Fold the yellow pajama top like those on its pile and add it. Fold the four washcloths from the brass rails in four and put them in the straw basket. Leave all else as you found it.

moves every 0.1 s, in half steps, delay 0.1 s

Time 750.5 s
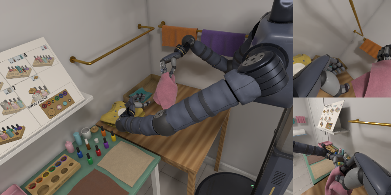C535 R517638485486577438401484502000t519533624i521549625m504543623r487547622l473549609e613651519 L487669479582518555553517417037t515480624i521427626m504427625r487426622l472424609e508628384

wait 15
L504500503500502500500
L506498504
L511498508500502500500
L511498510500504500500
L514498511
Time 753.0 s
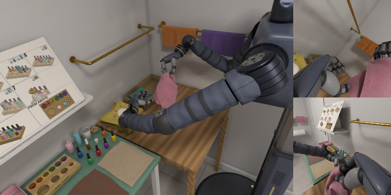C535 R517638485486577438401484502000t519533624i521549625m504543623r487547622l473549609e613651519 L492668482584518551548517414037t515480624i521427626m504427625r487426622l472424609e508628386

L514498502500504500500
L513498500500506500500
L513498500500508500500
L513498498500510500500
L514498498500514500500
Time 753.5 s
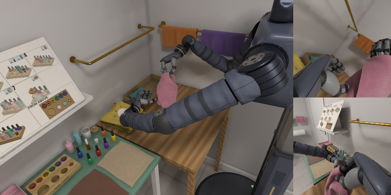C535 R517638485486577438401484502000t519533624i521549625m504543623r487547622l473549609e613651519 L496667482587518546543517411037t515480624i521427626m504427625r487426622l472424609e508628386

L515500495500514500500
L515500495500512500500
L513498494500512500500
L509498496500510500500
L507500497500506500500
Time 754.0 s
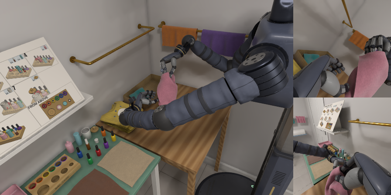C535 R517638485486577438401484502000t519533624i521549625m504543623r487547622l473549609e613651519 L500667481592517536533517407037t515480624i521427626m504427625r487426622l472424609e508627390

hold
L502500499500502500500
hold
hold
hold
hold
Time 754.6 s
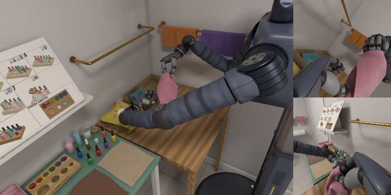C535 R517638485486577438401484502000t519533624i521549625m504543623r487547622l473549609e613651519 L501667480593518533530516406037t515480624i521427626m504427625r487426622l472424609e508627391

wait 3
L497500499500498500500
L495500498500496500500
L490498494500494500500
L488498493500494500500
L483500493500492500500
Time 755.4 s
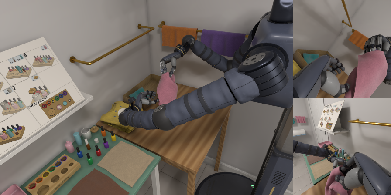C535 R517638485486577438401484502000t519533624i521549625m504543623r487547622l473549609e613651519 L499667480592517535533516407037t515480624i521427626m504427625r487426622l472424609e508627390

L483500493500490500500
L482500491500490500500
L482500491500490500500
L483500493500492500500
L486500493500492500500
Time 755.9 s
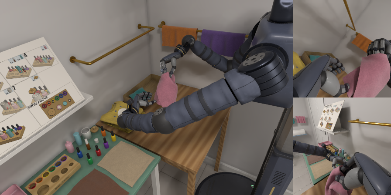C535 R517638485486577438401484502000t519533624i521549625m504543623r487547622l473549609e613651519 L495667478589518543540516410037t515480624i521427626m504427625r487426622l472424609e507627386

L489500496500494500500
L494500496500496500500
hold
hold
L500500500
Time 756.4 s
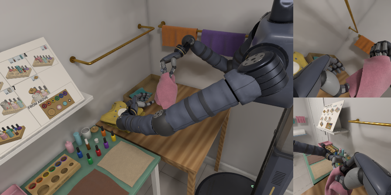C535 R517638485486577438401484502000t519533624i521549625m504543623r487547622l473549609e613651519 L492667477587518547544516412037t515480624i521427626m504427625r487426622l472424609e507627383

hold
hold
hold
hold
hold
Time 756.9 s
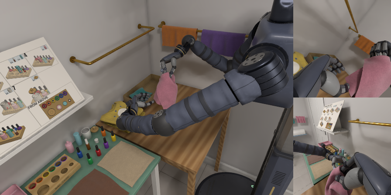C535 R517638485486577438401484502000t519533624i521549625m504543623r487547622l473549609e613651519 L492667477587518547544516412037t515480624i521427626m504427625r487426622l472424609e507627384

hold
hold
hold
hold
hold
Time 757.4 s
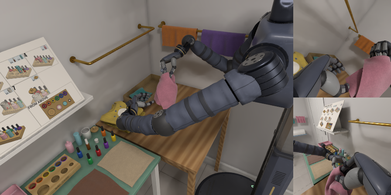C535 R517638485486577438401484502000t519533624i521549625m504543623r487547622l473549609e613651519 L492667477587518547544516412037t515480624i521427626m504427625r487426622l472424609e507627384

hold
hold
hold
hold
hold
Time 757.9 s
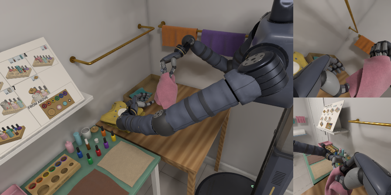C535 R517638485486577438401484502000t519533624i521549625m504543623r487547622l473549609e613651519 L492667477587518547544516412037t515480624i521427626m504427625r487426622l472424609e507627384

hold
hold
hold
hold
hold
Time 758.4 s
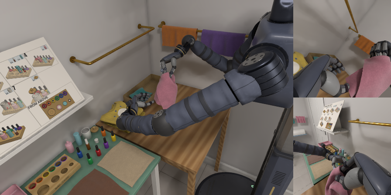C535 R517638485486577438401484502000t519533624i521549625m504543623r487547622l473549609e613651519 L492667477587518547544516412037t515480624i521427626m504427625r487426622l472424609e507627384

hold
hold
hold
hold
hold
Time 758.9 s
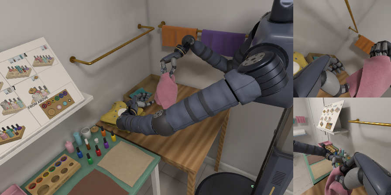C535 R517638485486577438401484502000t519533624i521549625m504543623r487547622l473549609e613651519 L492667477587518547544516412037t515480624i521427626m504427625r487426622l472424609e507627384

hold
hold
hold
hold
hold
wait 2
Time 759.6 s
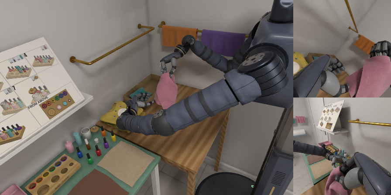C535 R517638485486577438401484502000t519533624i521549625m504543623r487547622l473549609e613651519 L492667477587518547544516412037t515480624i521427626m504427625r487426622l472424609e507627384

hold
L501500502
L504498505500502500500
L506498508500506500500
L509498509500508500500
L511500508500508500500
L512500507500510500500
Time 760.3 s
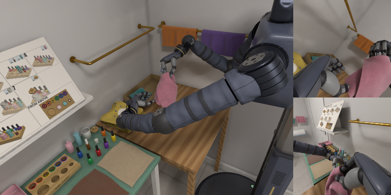C535 R517638485486577438401484502000t519533624i521549625m504543623r487547622l473549609e613651519 L493667478588518544541516410037t515480624i521427626m504427625r487426622l472424609e507627386

L512498506500510500500
L508498503501510502500
L509498500501512502500
L511500499500516500500
L511500499500516500500
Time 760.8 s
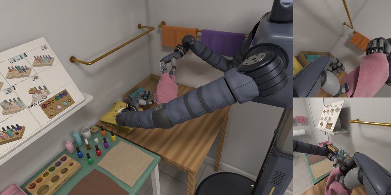C535 R517638485486577438401484502000t519533624i521549625m504543623r487547622l473549609e613651519 L496667479592518536533517407037t515480624i521427626m504427625r487426622l472424609e508626393

L511498499500512500500
L508498498500510500500
L506498495500508500500
hold
hold
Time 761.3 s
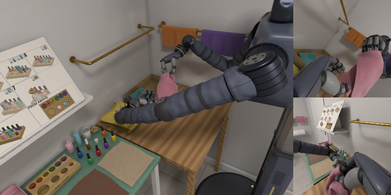C535 R517638485486577438401484502000t519533624i521549625m504543623r487547622l473549609e613651519 L499667478595518525522517404037t515480624i521427626m504427625r487426622l472424609e510626401

L500500500
hold
hold
hold
L502500499t500495500i500506500m500505500r500505500l500505500
hold
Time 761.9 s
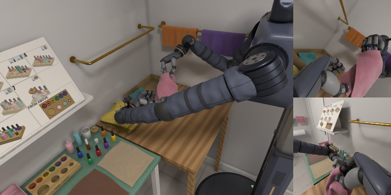C535 R517638485486577438401484502000t519533624i521549625m504543623r487547622l473549609e613651519 L499667478595518525522517404037t515480624i521427626m504427625r487426622l472424609e510626401

L501502497t500495500i500507500m500505500r500505500l500505500
L504500498t500496500i500507500m500505500r500505500l500505500
L504500498t500497500i500507500m500505500r500505500l500505500
Lt500496500i500507499m500506499r500505500l500505500
L503502496t500496500i500507499m500506499r500505500l500505500
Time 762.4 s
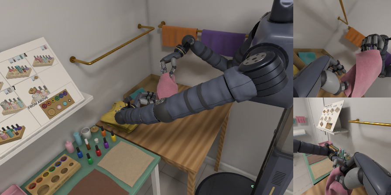C535 R517638485486577438401484502000t519533624i521549625m504543623r487547622l473549609e613651519 L499667478595518525522517404021t515473624i521438626m504435626r487435622l472433609e509626399

Lt500496500i500506500m500505500r500505500l500505500
L502500499t500496500i500504500m500504500r500505500l500505500
Lt500496500i500505500m500504500r500506500l500505500
Lt500496500i500505500m500505500r500506500l500505500
Lt500496500i500505499m500504500r500506500l500505500
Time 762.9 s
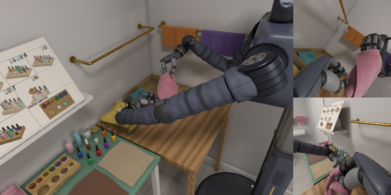C535 R517638485486577438401484502000t519533624i521549625m504543623r487547622l473549609e613651519 L500667478595518525522517404007t515467624i521446626m504443625r487443622l472441609e509626398

Lt500495500i500506498m500505500r500506500l500505500
Lt500495500m500505500r500506500l501506500
Lt500494500m500505500l501506500
Lt500493499m500504500
Lt500493499
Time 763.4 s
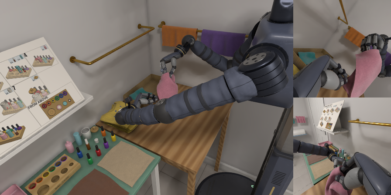C535 R517638485486577438401484502000t519533624i521549625m504543623r487547622l473549609e613651519 L500667478595518525522517404000t515462625i522452625m504451625r487452622l472450610e509626398

Lt500492499
hold
Lt501490497i499503499m500503499
Lt503474488i498512495m501508496
Lt506461477i497520490m502512493
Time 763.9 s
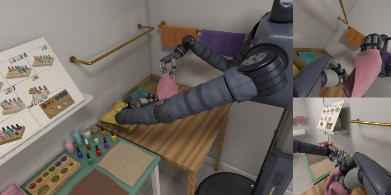C535 R517638485486577438401484502000t519533624i521549625m504543623r487547622l473549609e613651519 L500667477595518525522517404000t514459625i522450625m504452626r487453622l473452609e509626398

Lt507459474i496523488m502513492
Lt507464476
hold
Lt507466478
Lt507467478m502512493
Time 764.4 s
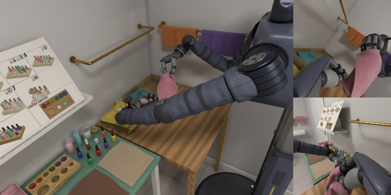C535 R517638485486577438401484502000t519533624i521549625m504543623r487547622l473549609e613651519 L500667478595518525522517404000t514450622i522449626m503453625r487453622l473452609e509626398

hold
hold
hold
hold
L497502493497496499500t506467479m501511493l499499500
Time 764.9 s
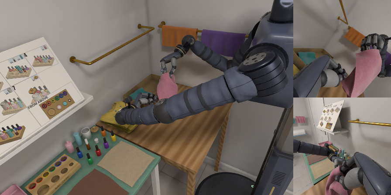C535 R517638485486577438401484502000t519533624i521549625m504543623r487547622l473549609e613651519 L500667478595518525522517404000t514451622i522449626m504453625r487453622l473452609e509626398

L493504486496492497500t504482489i498510495m500501498r500493501l499494501
L489506477495486494500t501510500i499492499m500488500r499484501l498483501
L487508473494482492500t501525502i500481501m500476501r500477500l500477500
L485510469494480492500t501528503i499483500m499482501l500485499
L487510468493478490500i499487500m500486500r501491499l501493499
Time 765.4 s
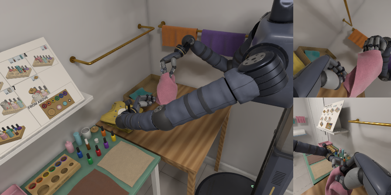C535 R517638485486577438401484502000t519533624i521549625m504543623r487547622l473549609e613651519 L497668474593515533531512406003t515459622i522440626m504441625r487437623l471435610e507627388

L490512474493476490500r501496499l501495499
L494514478493476490500
L499514483493476490500r500499500
L502514486492476488500
L503514488493478490500
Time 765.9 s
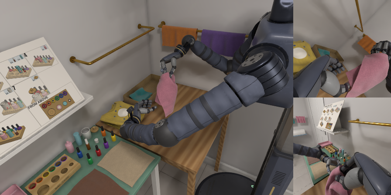C535 R517638485486577438401484502000t519533624i521549625m504543623r487547622l473549609e613651519 L495671468586510549549504413036t515479624i521428626m504427625r488427621l472425609e508628371

L503514488493478490500
L506514488493476490500
L507516488493476490500
L507516488493476490500
L509516487493476490500
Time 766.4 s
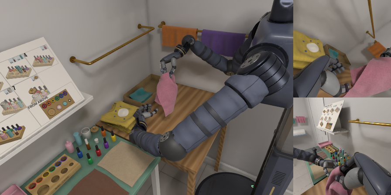C535 R517638485486577438401484502000t519533624i521549625m504543623r487547622l473549609e613651519 L495675465573506568568492427036t515479624i521427626m504427625r488427622l472425609e512630359

L510516489493476490500
L510516489491478491500
L511516490492478488500
L513518489493476490500
L515520490493476490500
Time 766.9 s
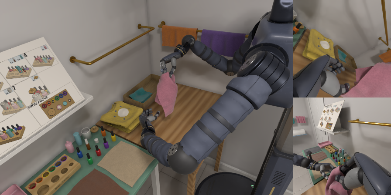C535 R517638485486577438401484502000t519533624i521549625m504543623r487547622l473549609e613651519 L497679463559506580580481442036t515479624i521427626m504427625r488427622l473425609e519633349

L514518491493478490500
L514520491495484494500
L516522492498492496500
L518522496
L519520498
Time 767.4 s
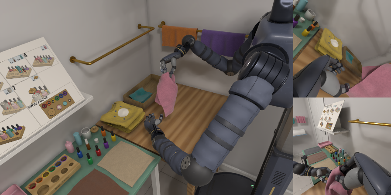C535 R517638485486577438401484502000t519534624i521549625m504543623r487547622l473549609e613651519 L501685461544506589587472459036t515479624i521427626m504427625r488427622l473425609e528639344

L517516499
L513512498
hold
hold
hold
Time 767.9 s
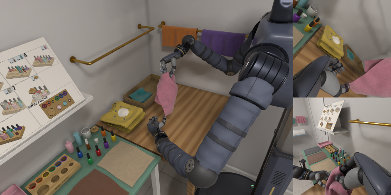C535 R517638485486577438401484502000t519534624i521549625m504543623r487547622l473549609e613651519 L504689460544506590587472459036t515479624i521427626m504427625r488427622l472425609e531641344

hold
hold
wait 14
L503500501
L506500504
L510500506
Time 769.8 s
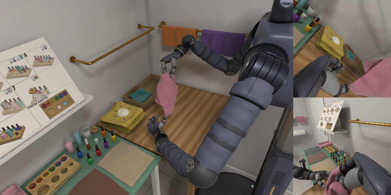C535 R517638485486577438401484502000t519534624i521549625m504543623r487547622l473549609e613651519 L504689460544506590587472459036t515479624i521427626m504427625r488427622l473425609e531641344

L510500506
L511498508
L513498509
L516500510
L516502510
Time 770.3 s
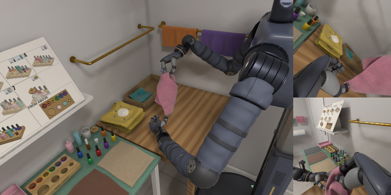C535 R517638485486577438401484502000t519534624i521549625m504543623r487547622l473549609e613651519 L507688462544506590587472459036t515479624i521427626m504427625r488427622l473425609e532643344

L513500509
L513498509
L513498509
L513500509
L513500509
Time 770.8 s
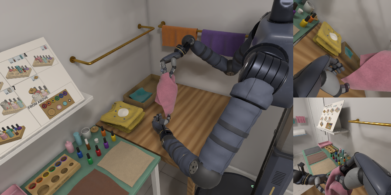C535 R517638485486577438401484502000t519534624i521549625m504543623r487547622l473549609e613651519 L510688465544506590587472459036t515479624i521427626m504427625r488427622l473425609e534645345

L516500510
L513500509
L511498508
L507498505
L506498504
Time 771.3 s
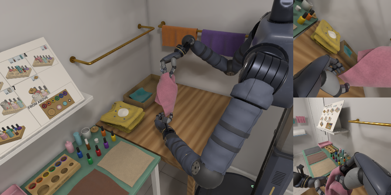C535 R517638485486577438401484502000t519534624i521549625m504543623r487547622l473549609e613651519 L514688467544506590587472459036t515479624i521427626m504427625r488427622l473425609e536646346

hold
L503500501
hold
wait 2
Lt500495500i500506500m500505500r500505500l500506500
hold
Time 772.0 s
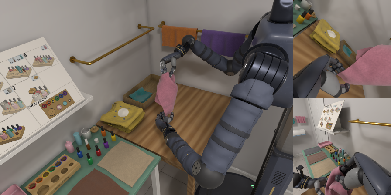C535 R517638485486577438401484502000t519534624i521549625m504543623r487547622l473549609e613651519 L515688468544506590587472459036t515479624i521427626m504427625r488427622l473425609e537647346

Li500506500m500505500r500505500l500506500
Lt500497500i500506500m500505500r500505500l500505500
Lt500497500i500506500m500505500r500505500l500505500
Lt500497500i500506500m500505500r500505500l500505500
Lt500496500i500506500m500505500r500505500l500505500
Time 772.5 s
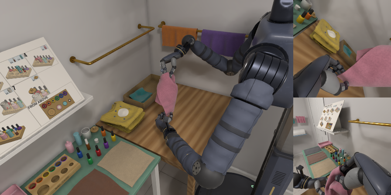C535 R517638485486577438401484502000t519534624i521549625m504543623r487547622l473549609e613651519 L515688468544506590587472459023t515473624i521436626m504435625r488435622l472433609e537647346

Lt499496500i500506500m500505500r500505500l500504500
Lt499496500i500506500m500505500r500505500l500505500
Lt500496500i500507500m500505500r500505500l500504500
Lt500496500i500507499m500505500r500505500l500505500
Lt500496500i500507498m500506500r500506500l500505500
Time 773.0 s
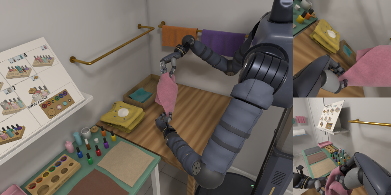C535 R517638485486577438401484502000t519534624i521549625m504543623r487547622l473549609e613651519 L515688468544506590587472459008t515468624i521446626m504443626r488443622l472441609e537647346

Lt500495500m500506500r500506500l500505500
Lt500494500m500506500r500506500l500505500
Lt500496499i500502499m500502499l501505500
Lt502480493i499511496m501506497
Lt504465484i498520491m501510494
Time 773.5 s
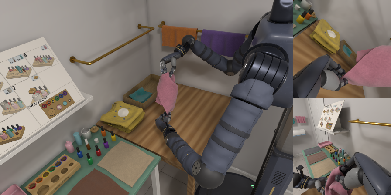C535 R517638485486577438401484502000t519534624i521549625m504543623r487547622l473549609e613651519 L515688468544506590587472459001t515466625i521449626m504450626r487452622l472450609e537647346

Lt506456475i496526486m501513492
hold
hold
hold
hold
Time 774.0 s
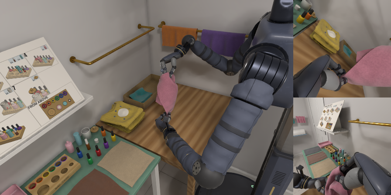C535 R517638485486577438401484502000t519534624i521549625m504543623r487547622l473549609e613651519 L515688468544506590587472459000t515463624i522449626m506450626r487453622l473451609e537647346

hold
hold
hold
hold
hold
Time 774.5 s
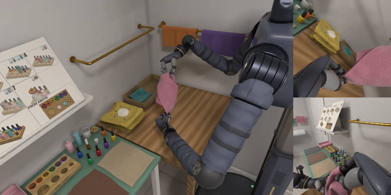C535 R517638485486577438401484502000t519534624i521549625m504543623r487547622l473549609e613651519 L515688468544506590587472459000t515463624i522449626m506450626r487453622l473451609e537647346

hold
hold
hold
hold
hold
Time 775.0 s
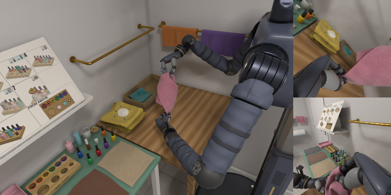C535 R517638485486577438401484502000t519534624i521549625m504543623r487547622l473549609e613651519 L515688468544506590587472459000t515463624i522449626m506450626r487453622l473451609e537647346

hold
hold
hold
hold
hold
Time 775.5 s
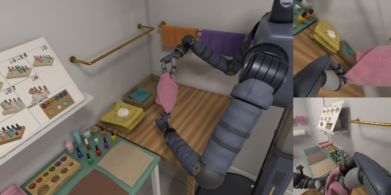C535 R517638485486577438401484502000t519534624i521549625m504543623r487547622l473549609e613651519 L515688468544506590587472459000t515463624i522449626m506450626r487453622l473451609e537647346

R500500504500504500500 L499494498496500502500
R497500508502508499500 L498490496494498501500
R497500512502514499500 L497482495492498502500
R495502518504518500500 L498478492490498503500
R495504522506522499500 L498474492487498504500
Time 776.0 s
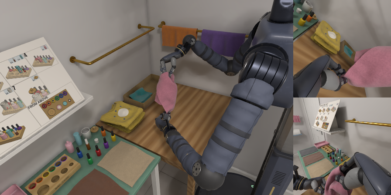C535 R516638487483578440401485508000t519534624i521550625m504543623r487547622l473549609e613652519 L514687467543510590587470461000t515463624i522449626m506450626r487453622l473451609e536646344

R496504524506524499500 L500472491487496504500
R496506524506526499500 L498470492487496504500
R497506521506526499500 L500472491487496504500
R499506521506526499500 L498470492487496504500
R499508521506526499500 L501470493484498503500
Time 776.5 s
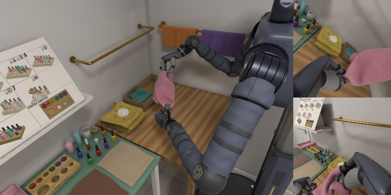C535 R515640494470581450406484531000t519534624i521550626m504543624r487547622l473549609e616653517 L514679464539524589590469469000t515463624i522449626m506450626r487453622l473452609e535642339

R501508520506526499500 L504470494484498503500
R502508519506526499500 L505472497487496504500
R504508518506524499500 L505472497487496502500e489490496
R506508517508524498500 L505472497488494499500e486488498
R506510517512524497500 L505472497489494496500
